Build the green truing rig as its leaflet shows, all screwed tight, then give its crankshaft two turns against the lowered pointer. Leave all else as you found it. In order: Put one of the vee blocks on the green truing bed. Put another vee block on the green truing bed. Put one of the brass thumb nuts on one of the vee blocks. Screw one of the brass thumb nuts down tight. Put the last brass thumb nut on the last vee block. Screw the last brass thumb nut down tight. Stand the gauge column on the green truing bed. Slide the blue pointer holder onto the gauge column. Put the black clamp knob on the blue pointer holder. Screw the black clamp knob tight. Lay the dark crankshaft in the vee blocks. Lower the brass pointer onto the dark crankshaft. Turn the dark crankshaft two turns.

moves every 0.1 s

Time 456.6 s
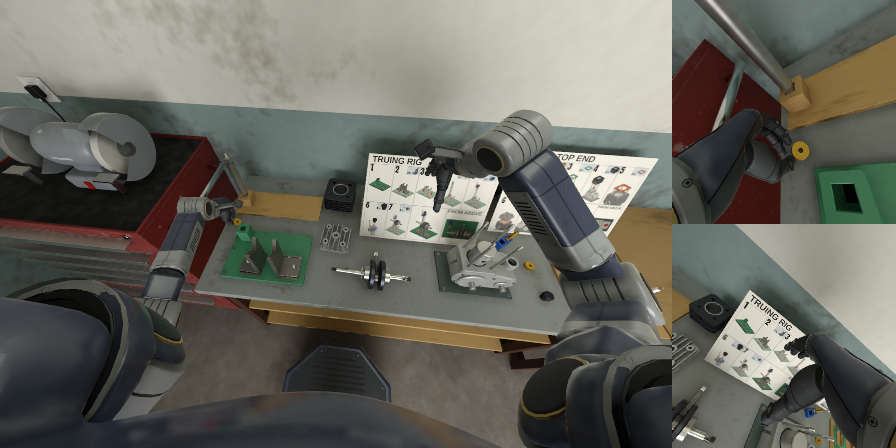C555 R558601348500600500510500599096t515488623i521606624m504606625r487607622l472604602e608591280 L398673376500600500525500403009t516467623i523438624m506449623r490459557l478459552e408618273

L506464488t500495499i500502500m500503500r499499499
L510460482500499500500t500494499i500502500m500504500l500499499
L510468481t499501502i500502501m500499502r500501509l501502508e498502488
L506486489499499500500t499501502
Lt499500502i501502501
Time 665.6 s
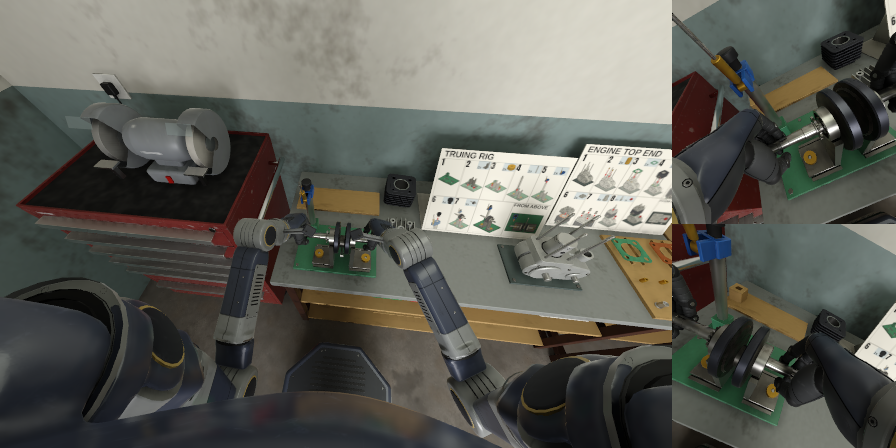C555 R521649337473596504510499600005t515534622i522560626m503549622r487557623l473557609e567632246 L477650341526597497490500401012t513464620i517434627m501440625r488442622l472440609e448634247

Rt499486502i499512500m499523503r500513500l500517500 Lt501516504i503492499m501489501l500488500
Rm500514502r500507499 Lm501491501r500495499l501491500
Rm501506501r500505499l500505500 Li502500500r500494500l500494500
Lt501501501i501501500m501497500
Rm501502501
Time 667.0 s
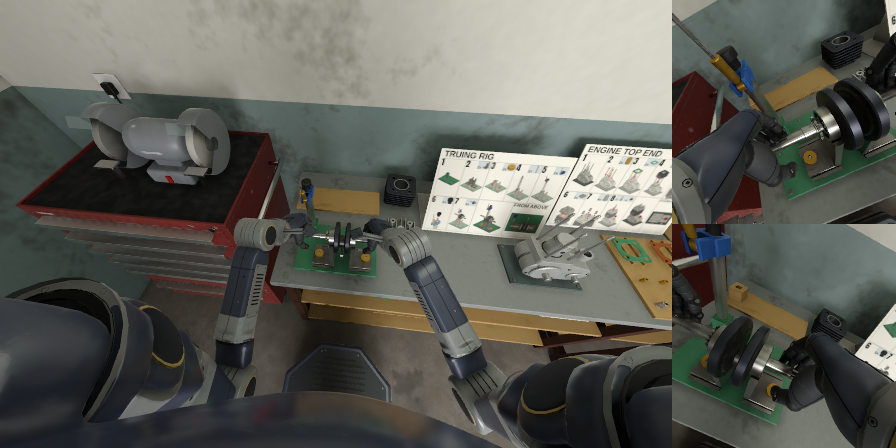C555 R521649337473596502510500600032t515523624i521570625m504570625r487571622l472572609e568632247 L477650341526597497490500401033t515477624i521430625m504430625r488429622l472427609e448634247

R500499500
hold
hold
R500499498t500496501i500504501m500504500r500504500l500504500 L499496499t500503500i500496500m500496500r500496500l500496500
R500496497 L499492498
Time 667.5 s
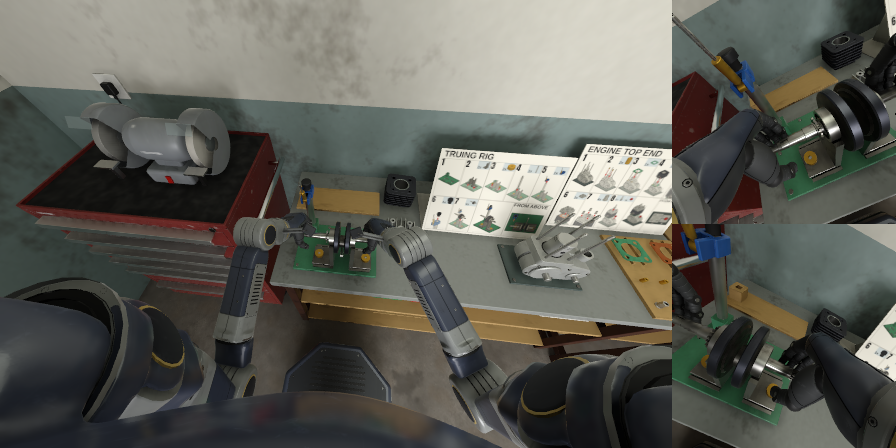C555 R521649337473596502510500600036t515521624i521572626m504572625r487573622l472575610e568632247 L477649341526597497490500401036t515478624i521428625m504428625r488427622l472425609e447634248

R500487497t500497500 L500484498
R501478498 L500476498
R503473499500500499500 L497472498
R507471499t500497500i500503500m500503500r500503500l500503500 L492472496t501505500i500496500m500496500r500496500l500496500
R515473498501502498500i500504499m500504500r500504500l500504500 L484476492t501511500i500490500m500490500r500490500l501492500
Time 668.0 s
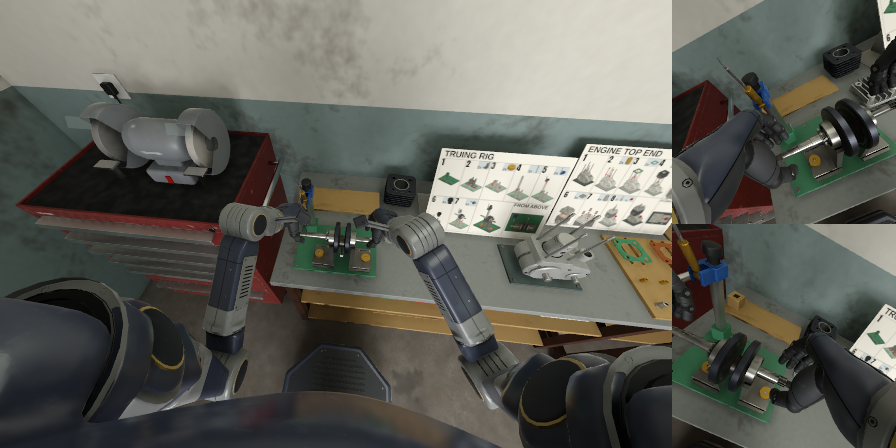C555 R524636336475597503510500599042t515518624i522575626m504575625r487576622l472578610e574629255 L474636340526597497490500401044t515482624i521424625m504424625r488423622l472421609e442633254

R524478497502503497500t500497500e511496505 L476481490
R535483495502504495500e509498495 L473480491t500506500
R543487495503505494500e506500487 L474477495l500497500
R546490496503506494500 L481471503500502502500
R548491497503506493500 L488465509500505503500
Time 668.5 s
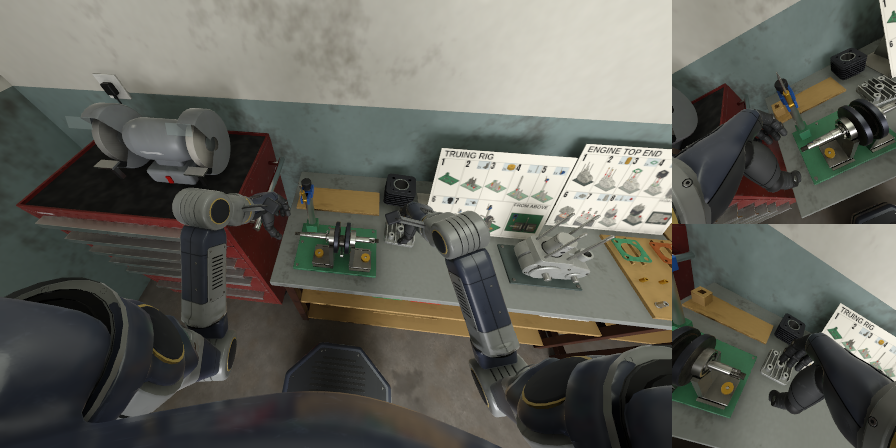C555 R546628336485598510520493598047t515516624i522578625m504578626r487578622l472580609e577629251 L462622339524597497488500401060t515491624i521416625m504416625r488416622l473413609e435632262

R548490497503505493500 L492462512501509504500
R547490496503505494500 L494462513501513504500e465474548
R547490495503506494500 L495462512502515505500
R548490495503506493500e508498491 L496463511502515506500
R548490496503506493500e510497492 L500466511502516506500e475465536
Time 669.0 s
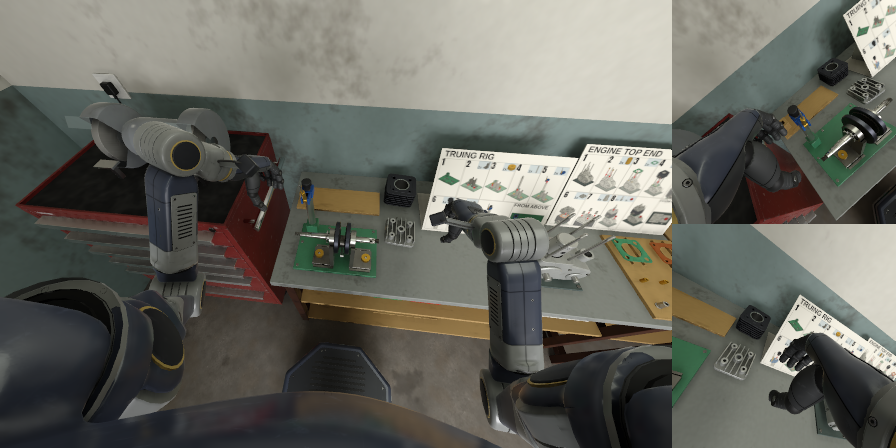C555 R573623334498599517528484595047t515516624i522578625m504578626r487578622l472580609e579629244 L459602345513599495463500407060t515491624i521416625m504416625r488416622l473413609e418617287

R547490496503506493500e508497493 L506471512503516506500e472462529
R541491496503505494500e507497494 L513480513503515506500e480466523
R535493497502504495500 L520488513503515505500e495476521
R525495498502503497500 L523496511503513504500e505487517
R515497498501502498500 L522501509503511503500
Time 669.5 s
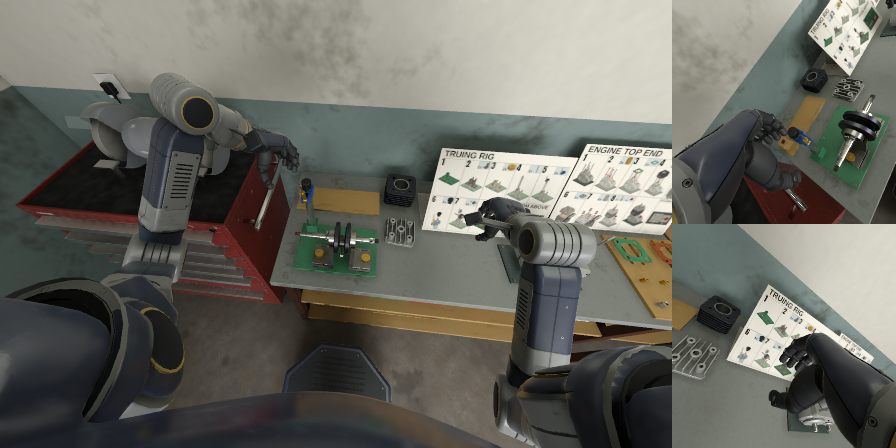C555 R592619333508597521534477591047t515516624i522578625m504578626r487578622l472580609e582628241 L467595353502600498439499421060t515491624i521416625m504416625r488416622l473413609e411601300

R507498498 L516502506503507502500
L509502502502504501500
hold
hold
hold
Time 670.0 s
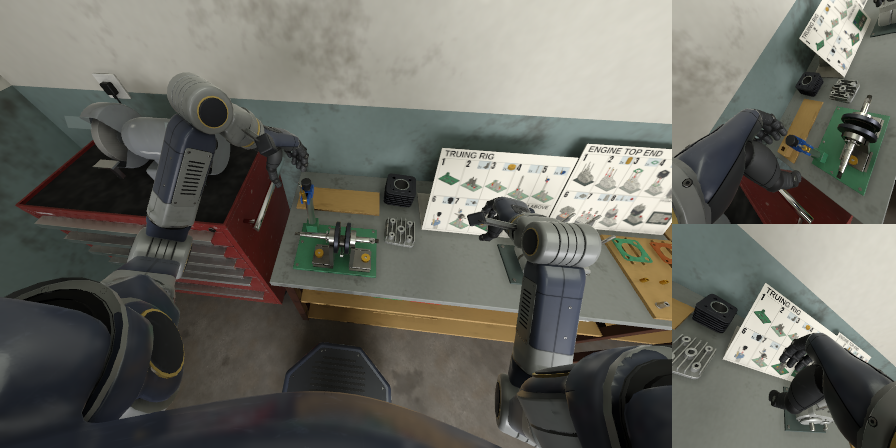C555 R593619333509597521534477591047t515516624i522578625m504578626r487578622l472580609e583627241 L471596354500600500434500425060t515491624i521416625m504416625r488416622l473413609e413601302

hold
L500505499
L500511499
L499518499
L499521497
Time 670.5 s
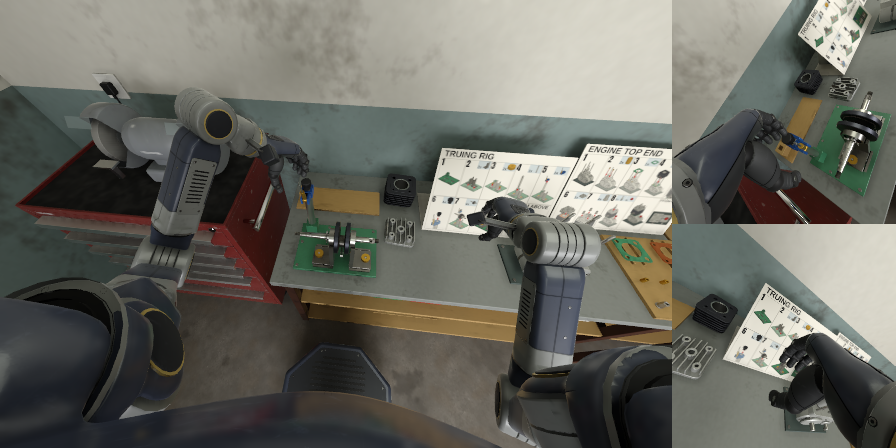C555 R593619333509597521534477591047t515516624i522578625m504578626r487578622l472580609e583627241 L471602354500600500434500425060t515491624i521416625m504416625r488416622l473413609e413604299

L499517492
L498510486
L498506482
L498505480
L498506480
